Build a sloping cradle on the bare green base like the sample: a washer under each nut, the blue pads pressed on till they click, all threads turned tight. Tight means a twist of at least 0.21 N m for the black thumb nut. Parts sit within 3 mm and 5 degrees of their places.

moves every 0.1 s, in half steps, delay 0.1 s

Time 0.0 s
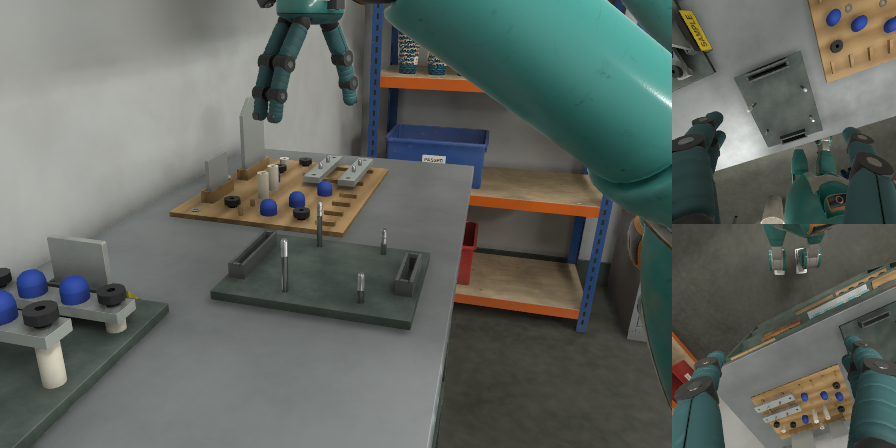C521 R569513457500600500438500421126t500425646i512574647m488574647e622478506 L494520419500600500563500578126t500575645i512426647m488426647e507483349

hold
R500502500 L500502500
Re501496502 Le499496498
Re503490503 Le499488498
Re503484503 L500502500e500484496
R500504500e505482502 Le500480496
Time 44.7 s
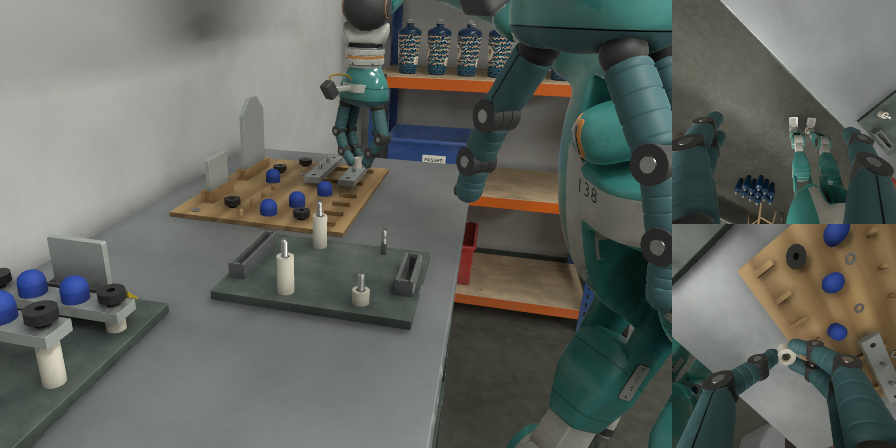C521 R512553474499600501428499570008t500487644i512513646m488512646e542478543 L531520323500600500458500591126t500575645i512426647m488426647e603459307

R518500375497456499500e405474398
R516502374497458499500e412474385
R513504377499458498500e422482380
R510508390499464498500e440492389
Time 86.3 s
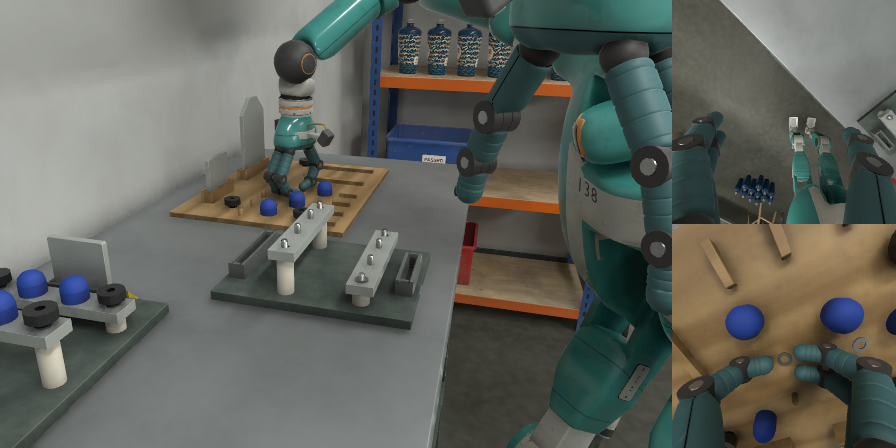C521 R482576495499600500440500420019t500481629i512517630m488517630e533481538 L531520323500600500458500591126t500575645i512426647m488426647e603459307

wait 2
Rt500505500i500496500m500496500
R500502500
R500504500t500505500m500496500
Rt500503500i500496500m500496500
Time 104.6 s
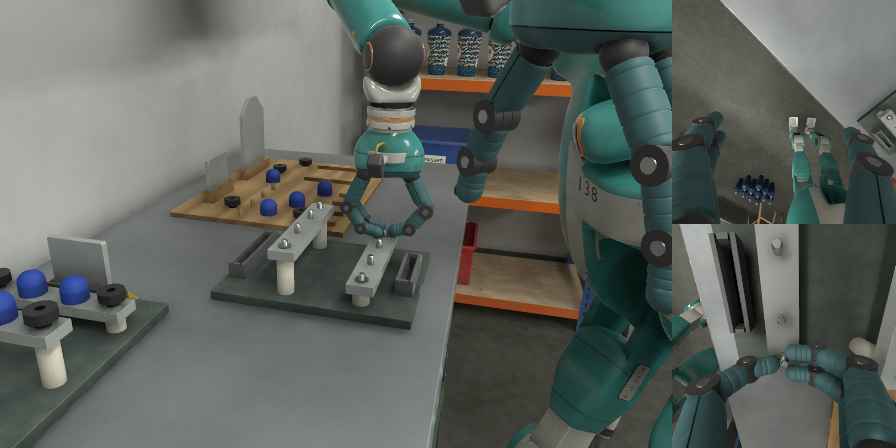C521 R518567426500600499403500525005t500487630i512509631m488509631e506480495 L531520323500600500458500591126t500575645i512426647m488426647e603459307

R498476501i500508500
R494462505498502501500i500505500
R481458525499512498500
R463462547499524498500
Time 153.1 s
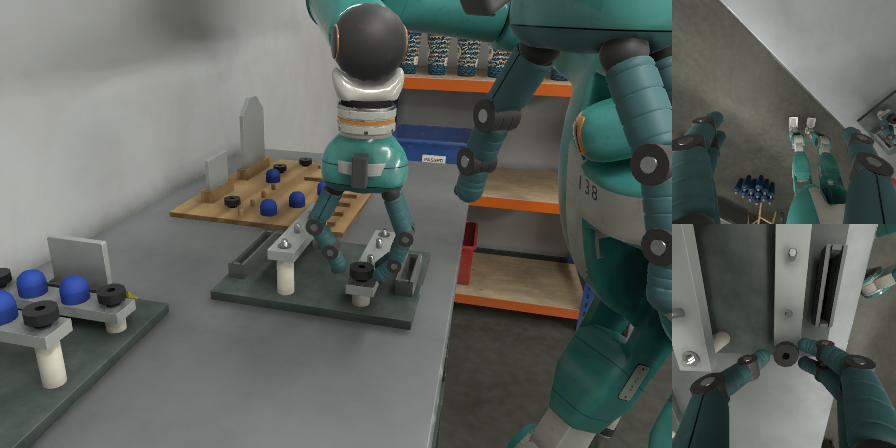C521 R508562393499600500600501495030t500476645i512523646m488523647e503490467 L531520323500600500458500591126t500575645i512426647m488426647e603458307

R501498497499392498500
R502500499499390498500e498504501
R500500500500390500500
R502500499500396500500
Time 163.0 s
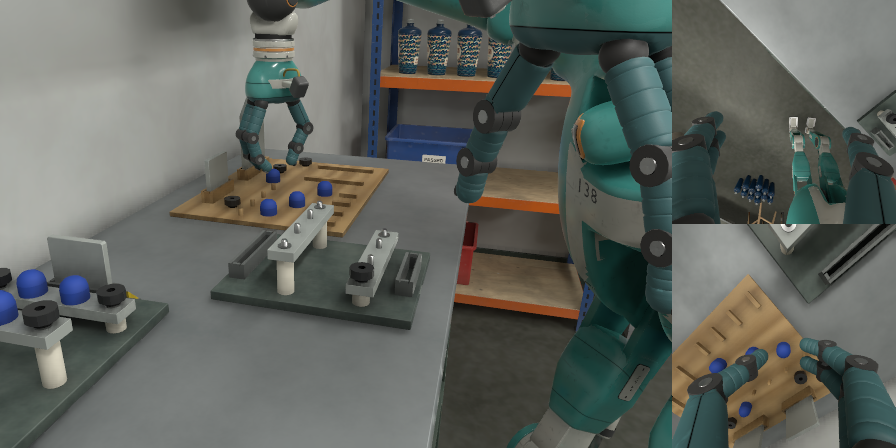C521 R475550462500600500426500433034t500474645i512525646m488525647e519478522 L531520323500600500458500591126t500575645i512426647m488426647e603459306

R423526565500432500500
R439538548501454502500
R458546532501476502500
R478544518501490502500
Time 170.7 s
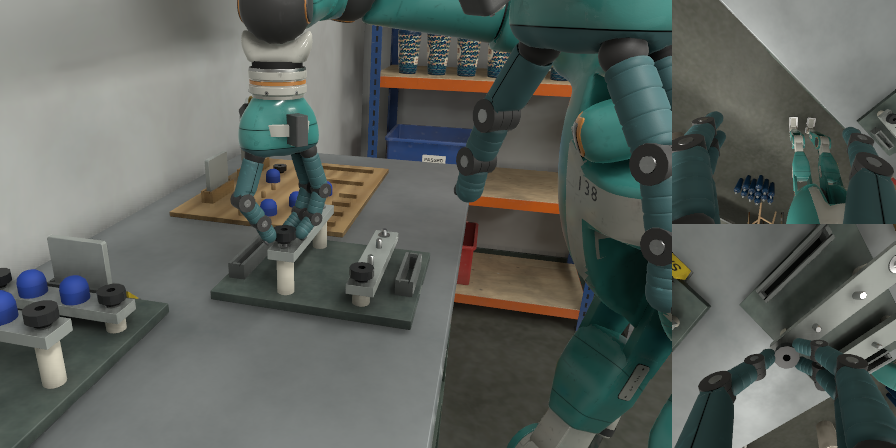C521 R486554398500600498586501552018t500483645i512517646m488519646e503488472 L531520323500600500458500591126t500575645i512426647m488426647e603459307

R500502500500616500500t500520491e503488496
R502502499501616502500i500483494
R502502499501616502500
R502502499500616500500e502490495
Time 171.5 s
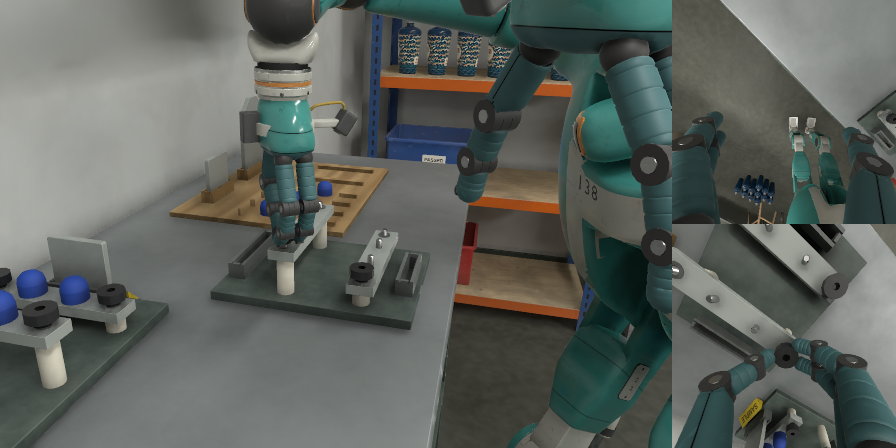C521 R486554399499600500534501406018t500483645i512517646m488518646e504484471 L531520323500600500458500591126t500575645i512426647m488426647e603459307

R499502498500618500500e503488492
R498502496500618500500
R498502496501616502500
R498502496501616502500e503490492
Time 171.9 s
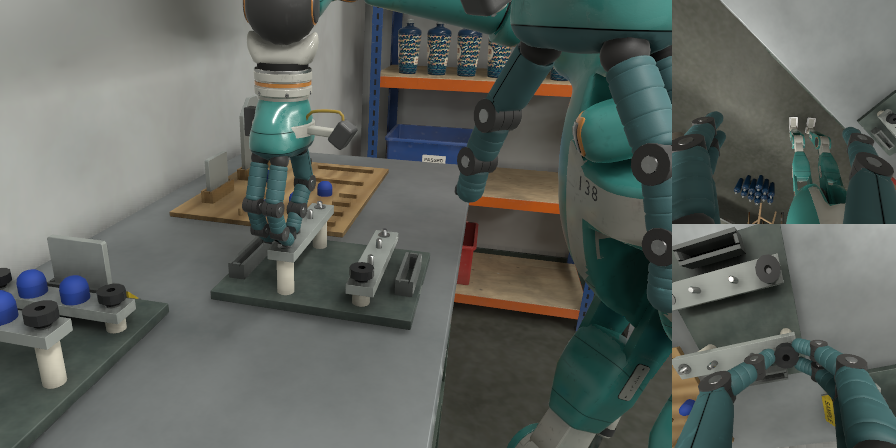C521 R487554399500600502449501414018t500483645i512516646m488518646e504482470 L531520323500600500458500591126t500575645i512426647m488426647e603459307

R498502496500618500500
R497502499500616500500e504486494
R497502499500618500500
R497502499503618501500
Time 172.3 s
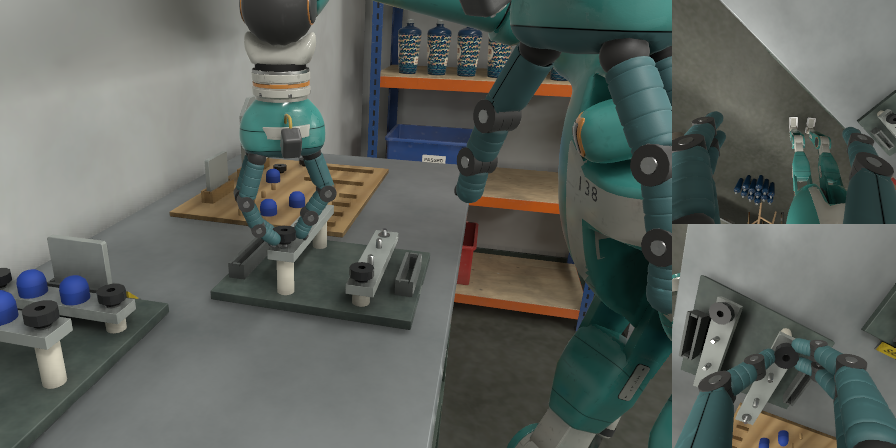C521 R487554398501600501401501484018t500483645i512516646m488518646e505479468 L531520323500600500458500591126t500575645i512426647m488426647e603459307

R497502499502616499500e504486491
R497502499500616500500
R497502499501616502500
R497502499501614502500t500518492i500487495m500488495e504486496
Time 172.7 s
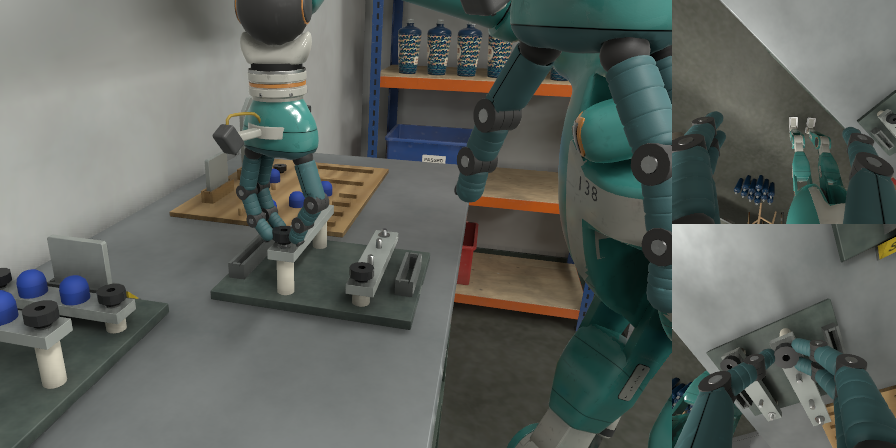C521 R487554398502600500426502567018t500483645i512516646m488518646e506476467 L531520323500600500458500591126t500575645i512426647m488426647e603459307

R498502501500592500500t500519491i500485494m500486495
R500502500500562500500t500520491
R500502500500534500500i500484494
hold
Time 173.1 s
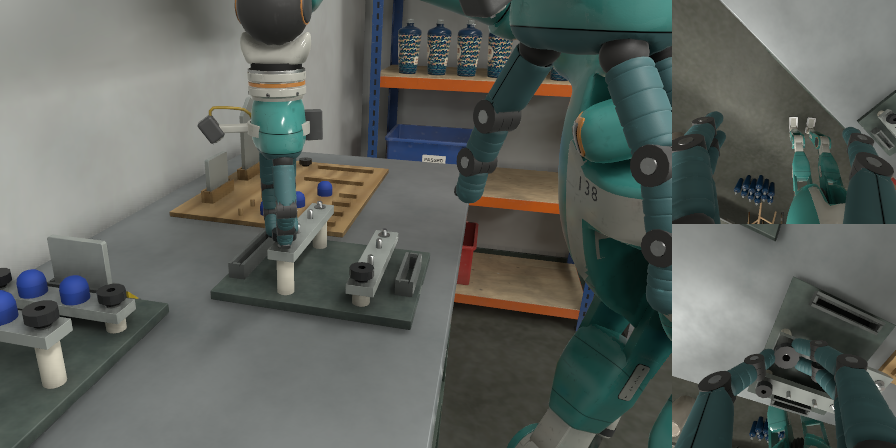C521 R486554398502600499485501599018t500483645i512517646m488519646e507474467 L531520323500600500458500591126t500575645i512426647m488426647e603459307

hold
R500498500501492502500t500515494i500488496m500489496
R502496499502484504500t500505498i500496499m500496499
R502496499501472502500t500499500i500501500m500501500
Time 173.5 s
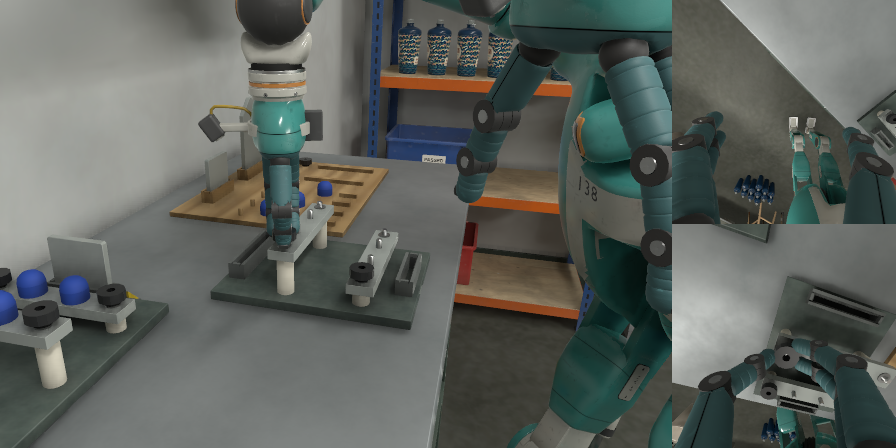C521 R486554398501600499488501599018t500483645i512517646m488519646e507473467 L531520323500600500458500591126t500575645i512426647m488426647e603459307

R502496499500458500500t500498500i500502500m500502500e500500500
R500498500500436500500t500497500i500503500m500503500
R503500501500416500500t500496500i500503500m500504500
R501502502499402498500e496512506
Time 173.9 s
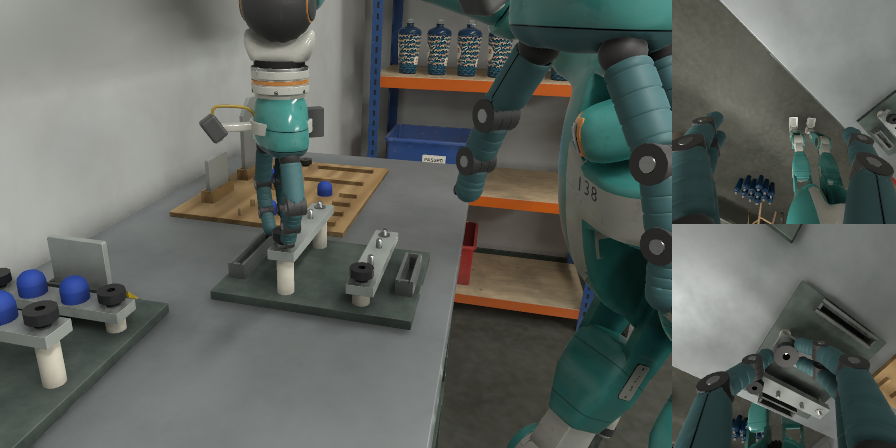C521 R486553398500600500456500590023t500480645i512520647m488521646e507474467 L531520323500600500458500591126t500575645i512426647m488426647e603459307

R501500502499394498500i500502500m500501500
R501498502500392500500t500498500
R499504503500392500500e495514507
R499500503499392498500i500501500
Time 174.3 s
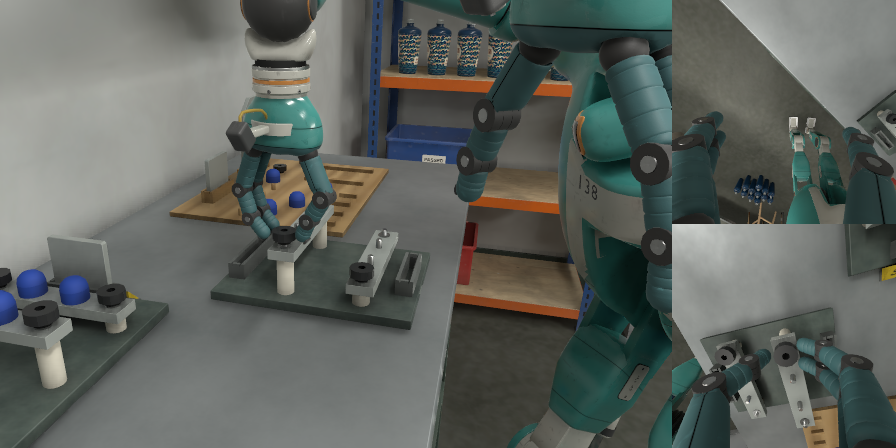C521 R487553398500600500406500533029t500477646i512522647m488523646e506477469 L531520323500600500458500591126t500575645i512426647m488426647e603458307

R501498502500392500500
R498498501498392501500e498508505
R499502503499390498500
R498500501499390498500
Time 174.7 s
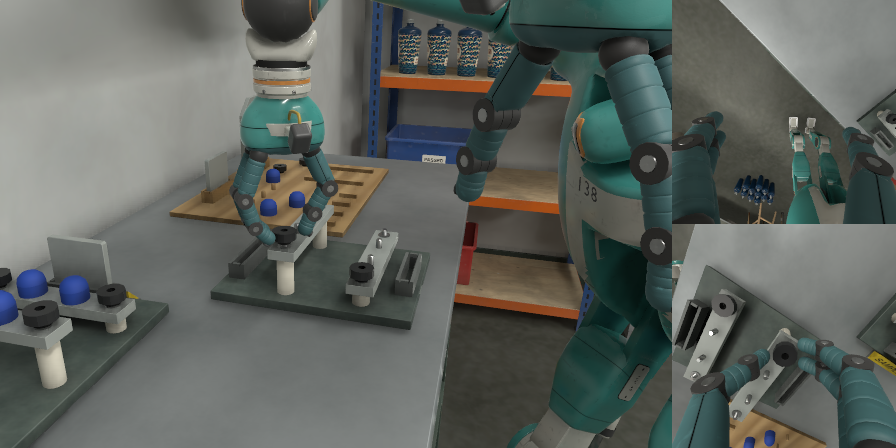C521 R487553399500600500411500454030t500476646i512523647m488523646e505480470 L531520323500600500458500591126t500575645i512426647m488426647e603459307

R498504501500390500500e496512502
R498500501500392500500
R500500500500392500500
R499500498500392500500e498508501
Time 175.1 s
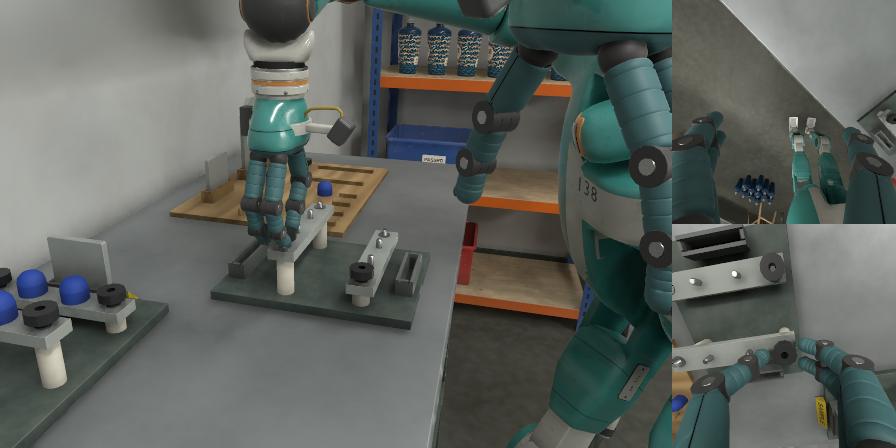C521 R486553399500600500475500403030t500476646i512523647m488523646e504482471 L531520323500600500458500591126t500575645i512426647m488426647e603459307

R497500499500390500500
R497500499499390498500
R497500499499390498500e500508500
R499500498500390500500
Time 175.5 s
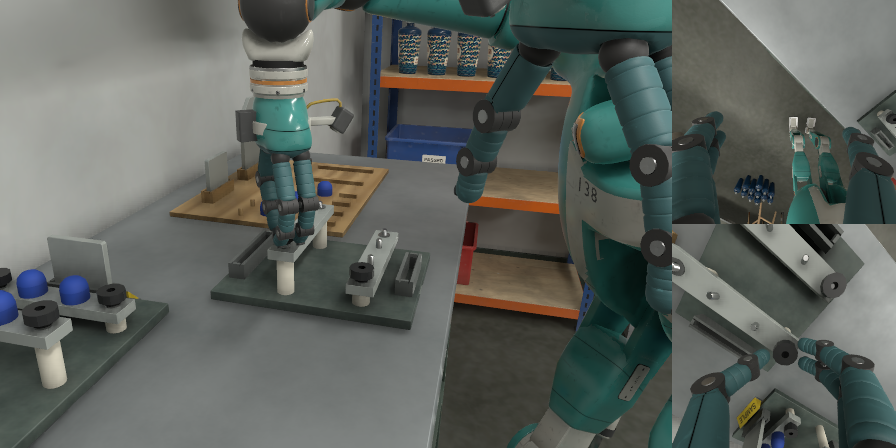C521 R486553399500600500554500416030t500476646i512523647m488523646e503485471 L531520323500600500458500591126t500575645i512426647m488426647e603459307

R499500498500390500500
R500504500500392500500e497508499
R499500498500392500500
R501498497500392500500
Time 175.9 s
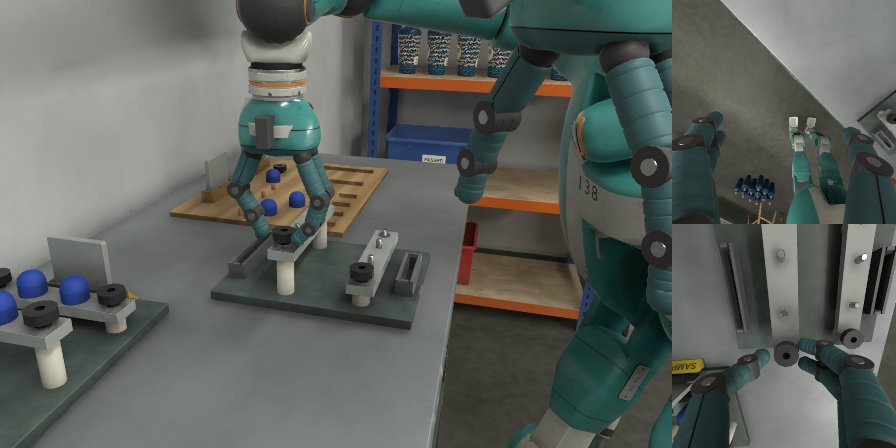C521 R486554398500600500599500484030t500476646i512523647m488523646e503487471 L531520323500600500458500591126t500575645i512426647m488426647e603459307

R501500497499392498500e500506500
R500500500499390498500
R500500500500394500500
R502502499500414500500
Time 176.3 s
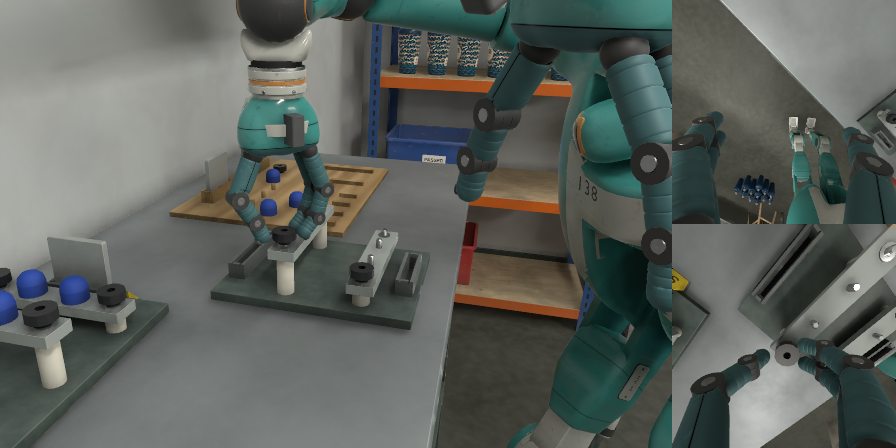C521 R486553398500600500579500562030t500476646i512523647m488523646e503488471 L531520323500600500458500591126t500575645i512426647m488426647e603458307

R502500499500438500500e500500500
R500500500500466500500
hold
hold
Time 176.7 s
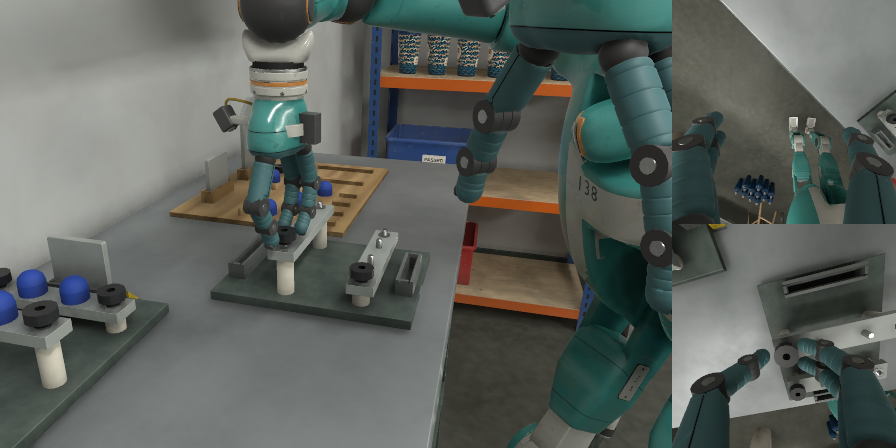C521 R486553398500600500540500591030t500476646i512523647m488523646e503489471 L531520323500600500458500591126t500575645i512426647m488426647e603459307

Rt500504500i500495500m500496500
Rt500505500i500494500
Rt500505500m500496500
Rt500505500i500494500m500501500
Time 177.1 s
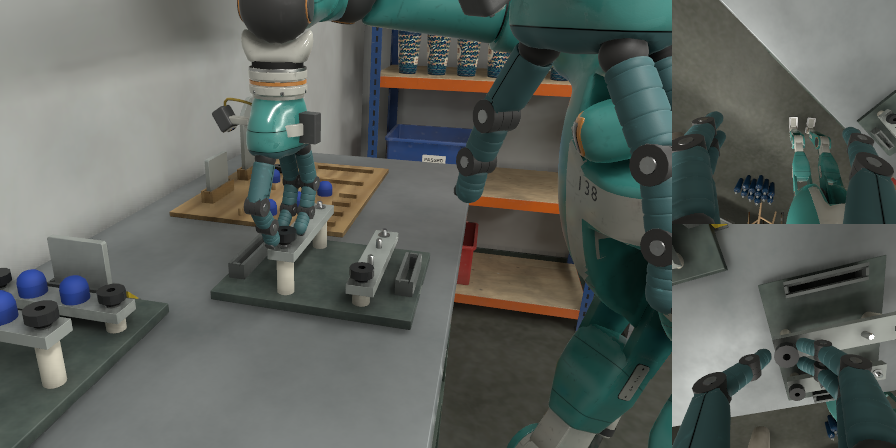C521 R486553398500600500540500592025t500478646i512520647m488521646e503489471 L531520323500600500458500591126t500575645i512426647m488426647e603459307

Rt500503499i500496499m500497500
Rt500511495i500490496m500491497
Rt500518492i500485494m500485495
Rt500514494i500488495m500489496
R502498499500504500500t500514494i500488495m500488496
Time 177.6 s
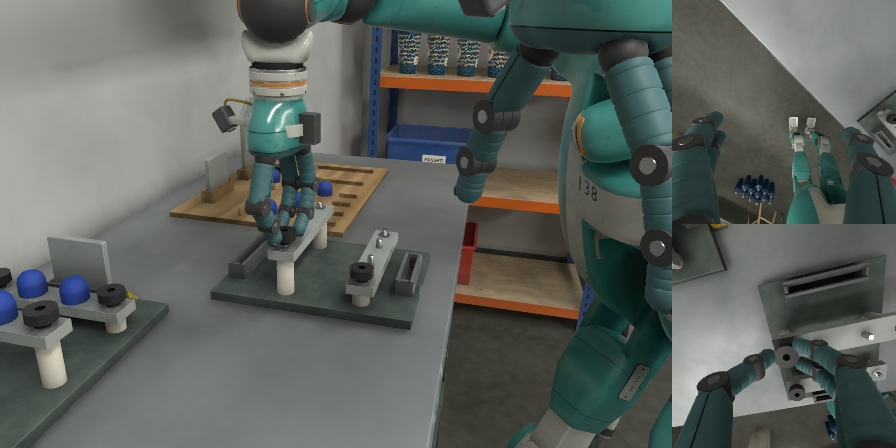C521 R486553398500600500540500591019t500482645i512517647m488519646e503489471 L531520323500600500458500591126t500575645i512426647m488426647e603459307

R502498499500526500500i500487495
R500498500500554500500t500515494
R500498500500584500500t500517493i500486495m500486496e500492500
R500498500500606500500t500519492i500484494m500485495
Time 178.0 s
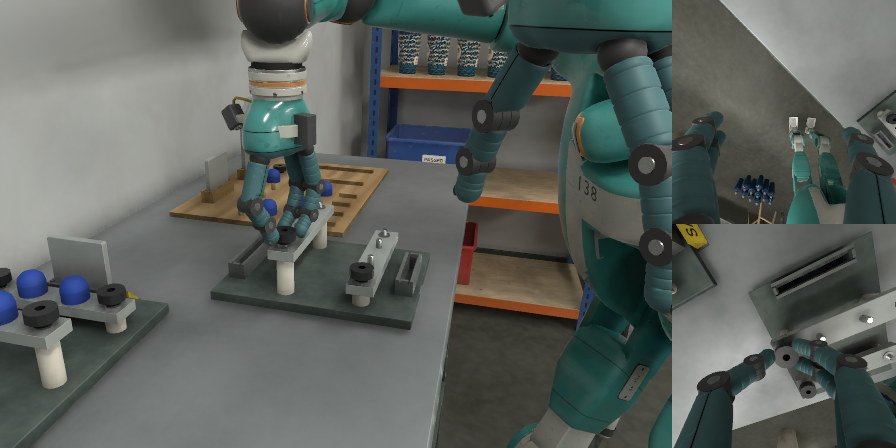C521 R486553398501600500565499576018t500483645i512517646m488519646e503489471 L531520323500600500458500591126t500575645i512426647m488426647e603459307

R500498500501616502500m500484495
R500498500501618502500m500484494e503488501
R500498500499616503500
R500498500498618501500e503488501
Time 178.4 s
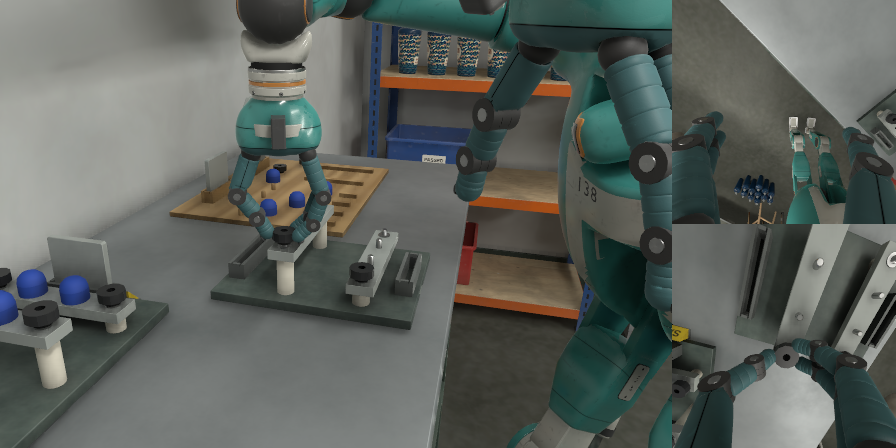C521 R486553399500600500600500499018t500483645i512517646m488519646e503488471 L531520324500600500458500591126t500575645i512426647m488426647e603459307

R499500498500616500500
R499498498500616500500
R501498497501620502500e501488497
R499498498501618502500
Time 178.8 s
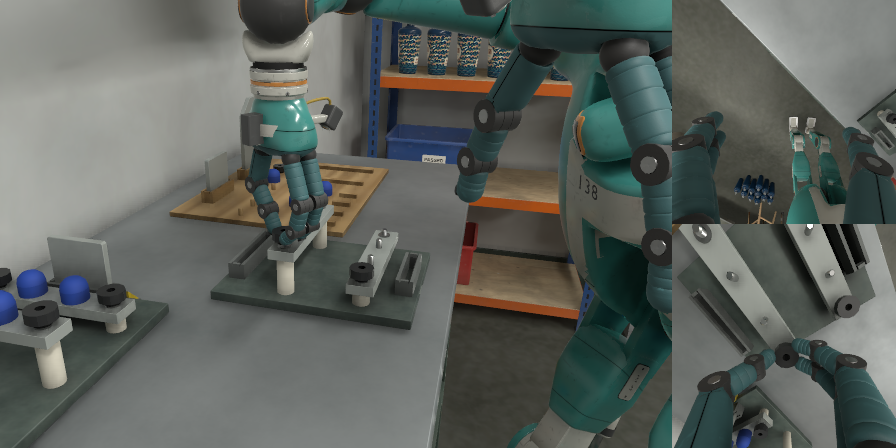C521 R486554399501600500562499422018t500483645i512516646m488519646e503486472 L531520323500600500458500591126t500575645i512426647m488426647e603458307

R499498498501618502500e503486496
R499498498501618502500
R499500498501618502500e504488498
R499500498500618500500
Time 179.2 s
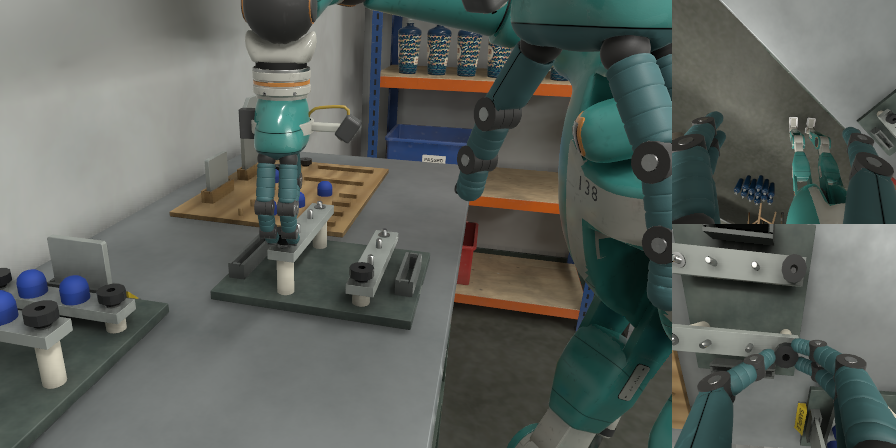C521 R487554399500600500478500402018t500482645i512516646m488518646e504483471 L531520323500600500458500591126t500575645i512426647m488426647e604458307

R497498499500618500500e504484498
R497500499501618502500
R499500498501618502500
R497498499501620502500e504484491
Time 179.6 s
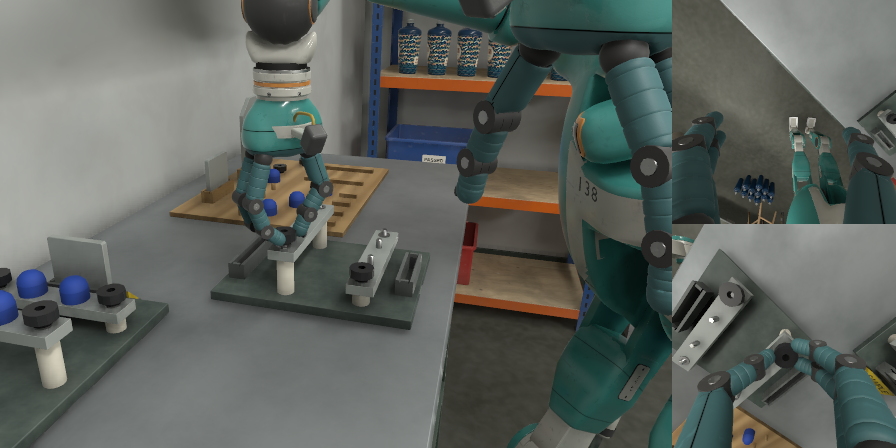C521 R487554398500600500411500455018t500482645i512516646m488518646e504480470 L531520323500600500458500591126t500575645i512426647m488426647e603459307

R497500499500620500500
R497500499500618500500
R498498501501616502500e505482493
R499500498503616501500t500520491
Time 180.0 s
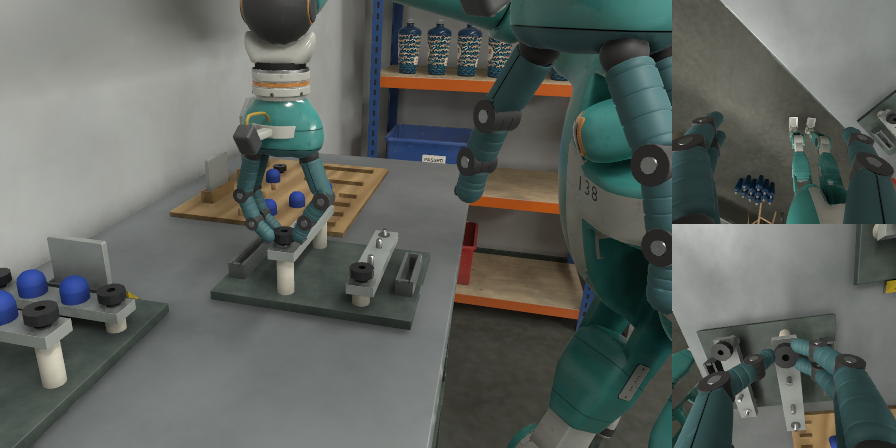C521 R487554398501600500410501543018t500482645i512516646m488518646e505478469 L531520323500600500458500591126t500575645i512426647m488426647e603459307

R499500498500618500500e506482490
R500498500500614500500
R500500500500592500500
R500500500500564500500
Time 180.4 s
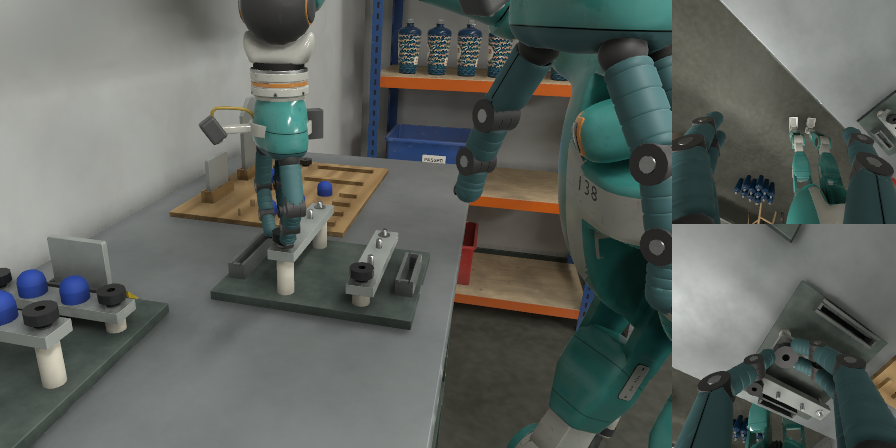C521 R486554398500600500472500596018t500482645i512516646m488518646e507474467 L531520323500600500458500591126t500575645i512426647m488426647e603459307

R502498499500534500500
hold
hold
R502498499500494500500t500515494i500489496m500489496
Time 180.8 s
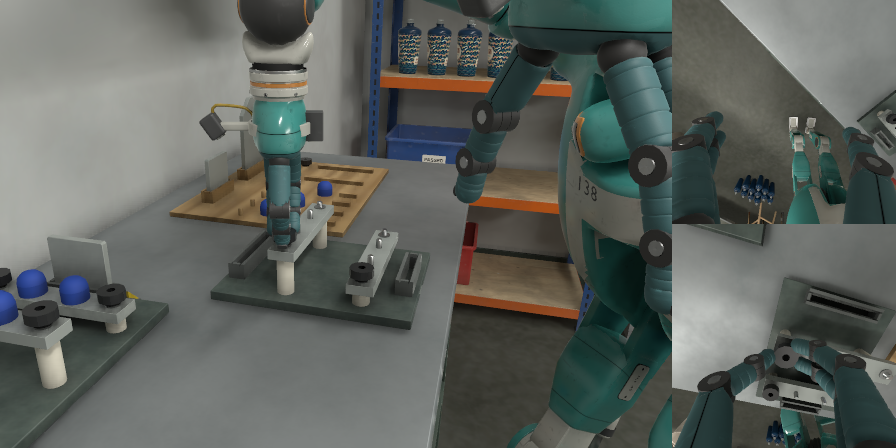C521 R486554398500600500494500600018t500482645i512516646m488518646e507473467 L531520323500600500458500591126t500575645i512426647m488426647e603459307

R502498499500486500500t500505498i500496499m500496499
R502498499500472500500t500499500i500501500m500501500
R502500499500456500500t500498500i500502500m500502500e500500500
R502500499500436500500t500497500i500502500m500503500
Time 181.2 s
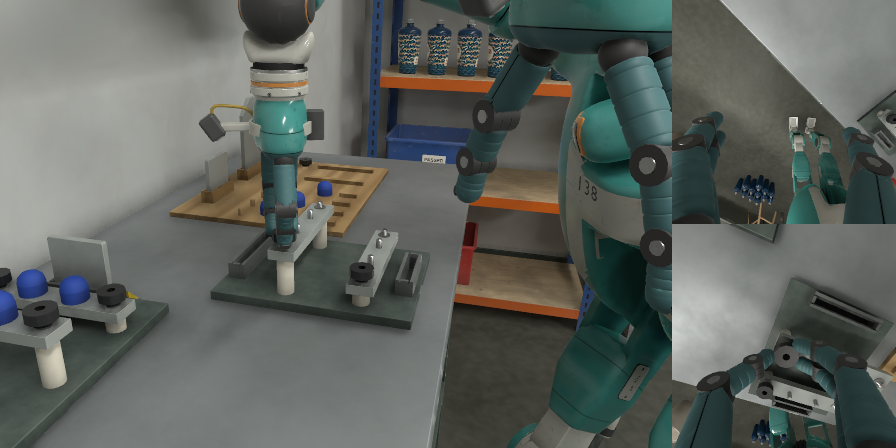C521 R486554398500600500479500598021t500481645i512518647m488520646e507474467 L531520323500600500458500591126t500575645i512426647m488426647e603459307

R503500501500416500500t500496500i500503500m500503500
R501500502500402500500t500497500i500502499m500503500
R501500502499394498500m500500499e496512506
R499500503499390498500t500499500i500502500m500499500
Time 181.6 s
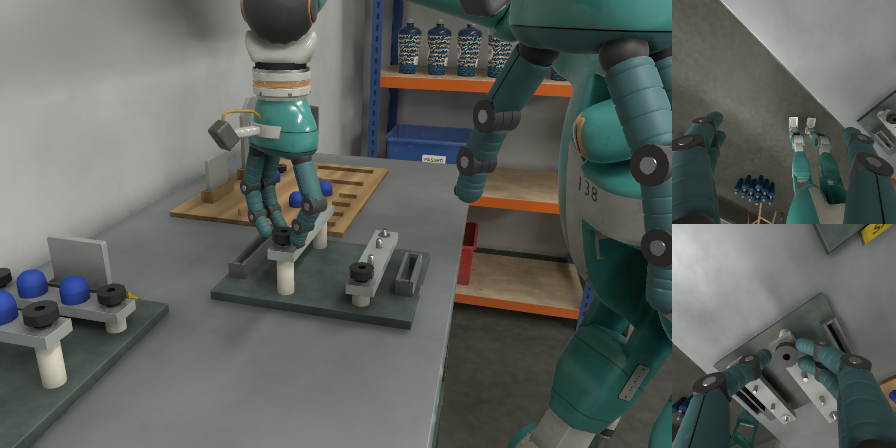C521 R487554398500600500423500563028t500477645i512521647m488523646e506476468 L531520323500600500458500591126t500575645i512426647m488426647e603459307

R499500503500390500500t500499500i500502500m500499500
R499502503500390500500m500501500e496512504
R501500502500392500500t500499500m500501500
R501500502499392498500i500501500
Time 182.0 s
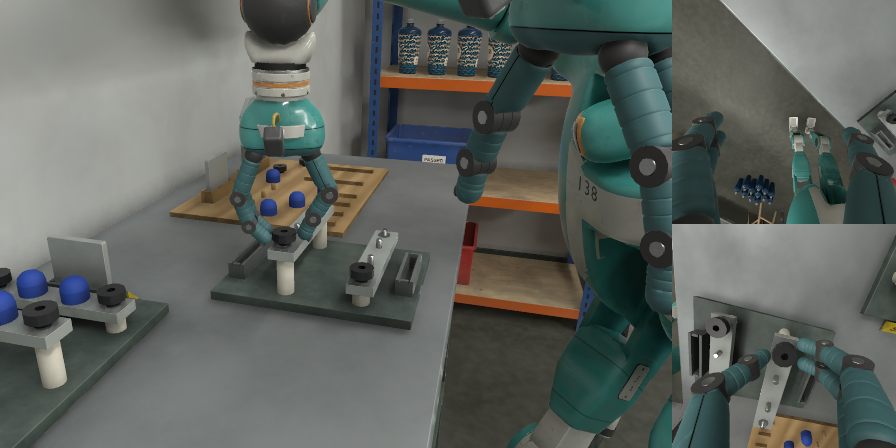C521 R486554398500600500401500485029t500476645i512523646m488523646e505479469 L531520323500600500458500591126t500575645i512426647m488426647e603459307

R498498501499390498500e498510505
R498500501500390500500
R500500500500390500500
R498502501499390498500e497510504
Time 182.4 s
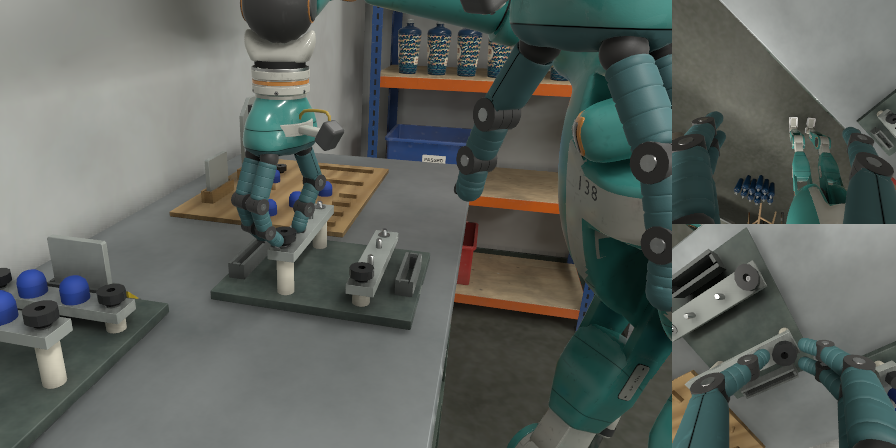C521 R487553399500600500445500417030t500476645i512523646m488523646e504481470 L531520323500600500458500591126t500575645i512426647m488426647e604458307

R496500502499390498500
R497500499500390500500
R499500498500390500500e498508501
R499500498499390498500
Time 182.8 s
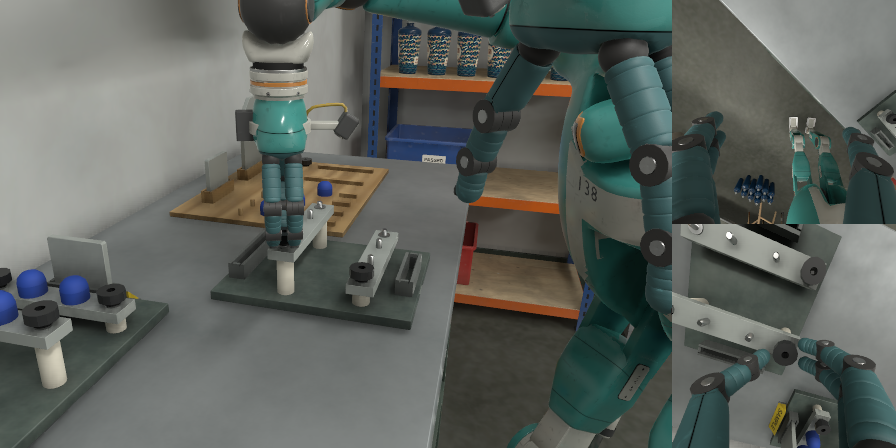C521 R486554399500600500525500403030t500476645i512523646m488523646e504484471 L531520323500600500458500591126t500575645i512426647m488426647e603459307

R500500500499390498500
R499500498498390501500e500506500
R497500499498390501500
R499500498500390500500
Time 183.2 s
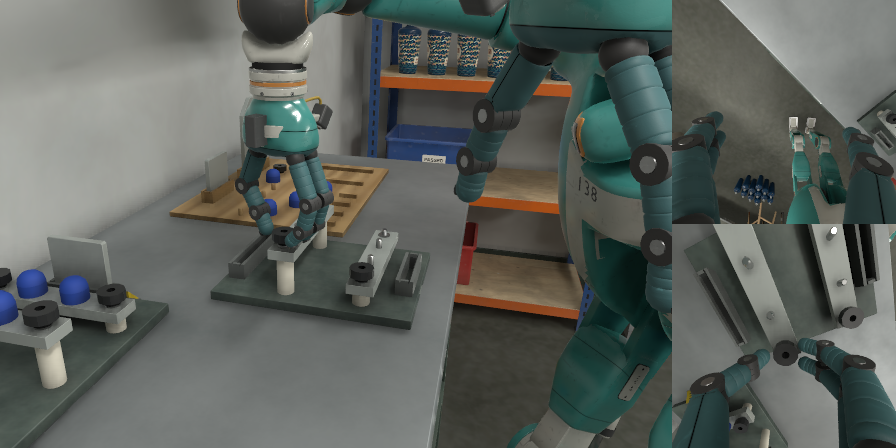C521 R486553398500600499589500454030t500476645i512523646m488523646e503486471 L531520323500600500458500591126t500575645i512426647m488426647e603459307

R500504500502390499500e498508496
R499498498500390500500
R501498497499392498500
R502500499499392498500e500506500
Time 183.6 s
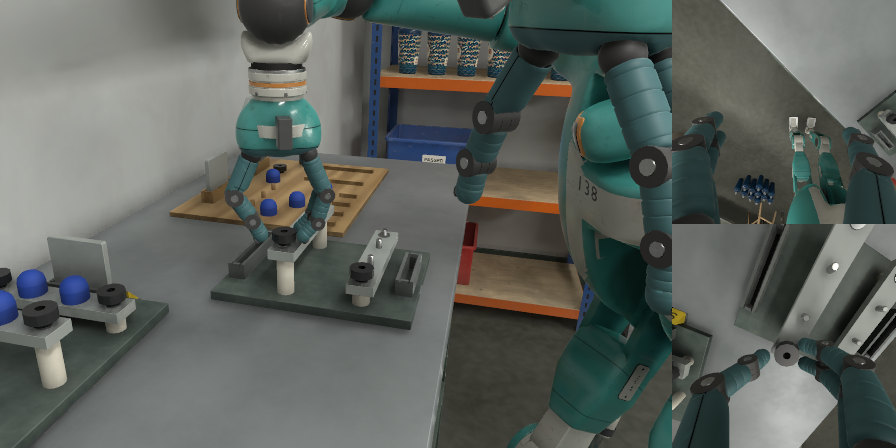C521 R486553398500600500594500535030t500476645i512523646m488523646e503488471 L531520323500600500458500591126t500575645i512426647m488426647e603459307

R502502499500394500500
R501500497498412501500
R502500499500438500500
R500498500500468500500
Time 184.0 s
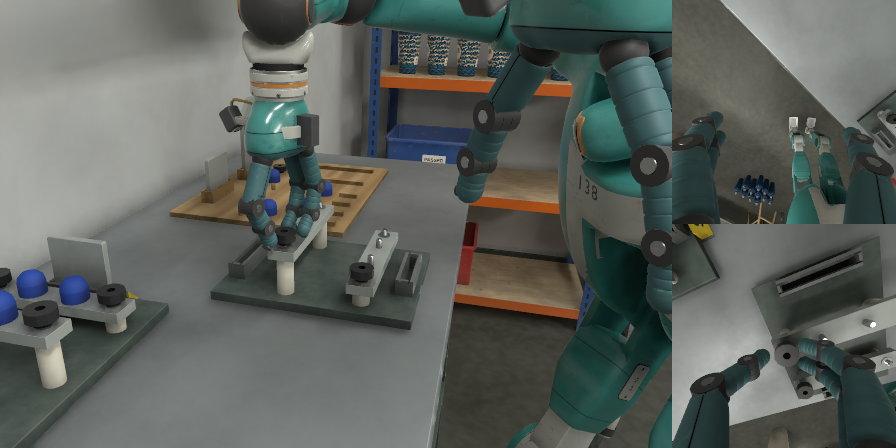C521 R486554398500600500548500588030t500476645i512523646m488523646e503490471 L531520323500600500458500591126t500575645i512426647m488426647e603458307

R500500500500488500500
hold
hold
Rt500504500i500496500m500497500
Ri500495500m500496500
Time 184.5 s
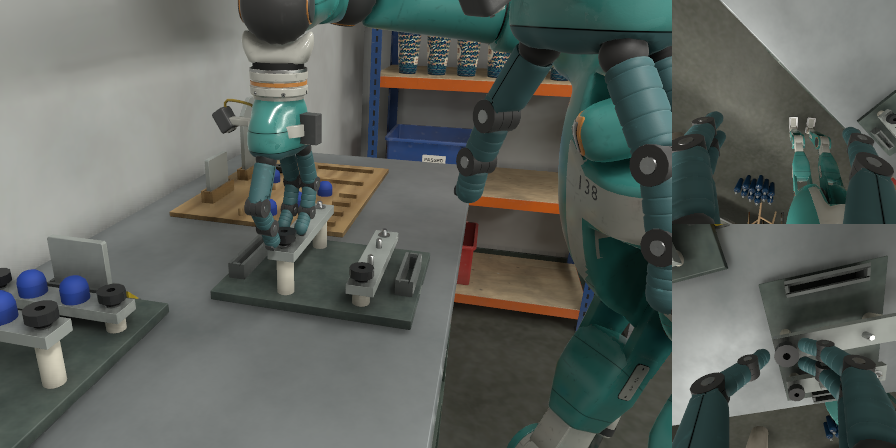C521 R486554398500600500539500592030t500476645i512523646m488523646e503490471 L531520323500600500458500591126t500575645i512426647m488426647e603458307

Rt500504500
Rt500504500i500495500m500496500
Rt500504500i500501500m500496500
Rt500501500i500499500m500500501
Rt500507497i500493497m500495498
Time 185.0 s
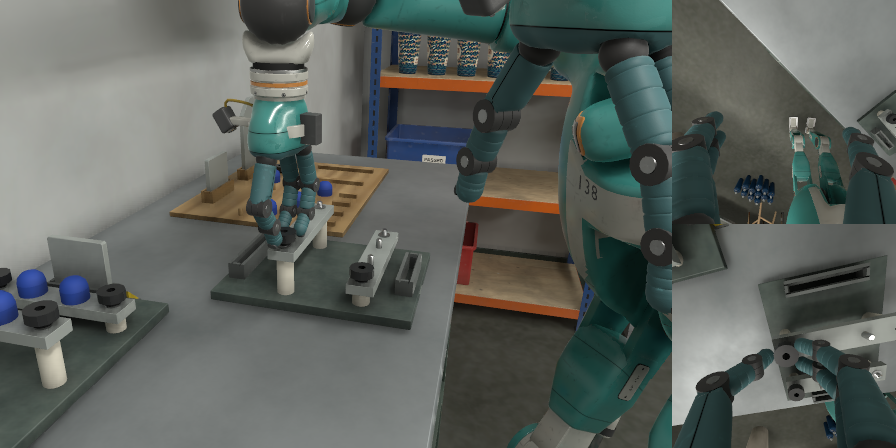C521 R486554398500600500539500592022t500481646i512520647m488520647e503490471 L531520323500600500458500591126t500575645i512426647m488426647e603458307

Rt500514494i500486495m500489496
R500500500500506500500
R500500500500528500500t500514494m500489496e500492500
R500500500500554500500m500489496
R500498500500584500500m500488496
